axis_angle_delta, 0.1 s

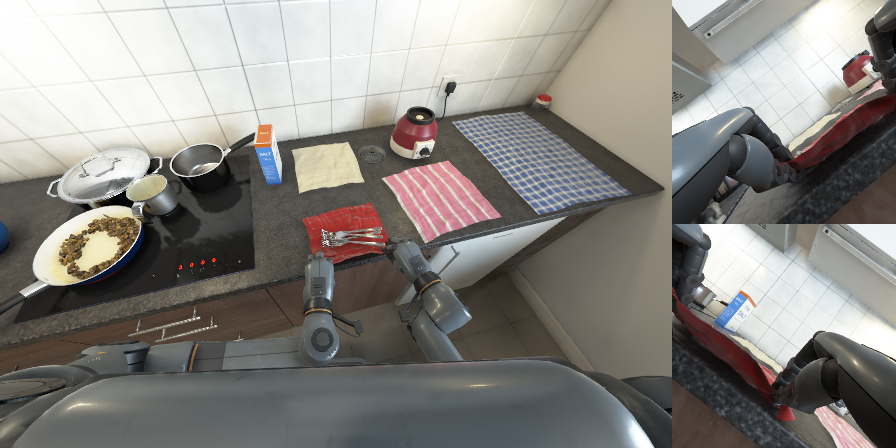R 434 -161 935, 65 26 -71, 66 26 70, 0, tips 16 39 125, 24 50 125, 6 51 126, -13 47 121. L 397 20 944, 71 2 -71, -71 -1 -71, 0, tips 16 -37 125, 24 -50 125, 6 -50 125, -13 -48 121. Base. Head -2 55. Camera 122 -3 1520, 57 -2 -82, -3 -100 0

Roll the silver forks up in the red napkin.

right position: 1.0 0.2 1.0; rotation: -0.34 0.94 0.00 5.4; thumb: 0.3 2.0 -0.7; index: -0.1 -1.1 -0.4; middle: 0.0 -0.6 -0.3; ring: 0.0 0.0 0.0
left position: 0.8 0.2 1.1; rotation: -0.06 1.00 0.00 5.5; gripper: 0.0; thumb: 0.1 -1.2 -0.4; index: -0.1 0.6 -0.2; middle: 0.0 0.2 -0.1; ring: 0.0 0.0 0.0
base: 0.0 0.0 0.0
